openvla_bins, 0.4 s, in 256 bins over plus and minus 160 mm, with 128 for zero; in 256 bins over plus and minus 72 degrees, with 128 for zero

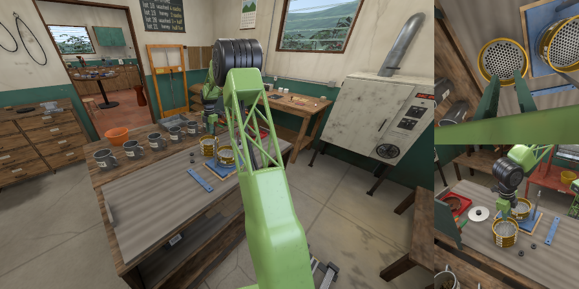R -49 -79 1038, 0 84 54, 66 41 -63, 28. Base. Head -10 33. Camera 681, 0 -84 -54

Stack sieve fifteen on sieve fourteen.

94 130 175 128 128 128 69 128 128 128 128 128
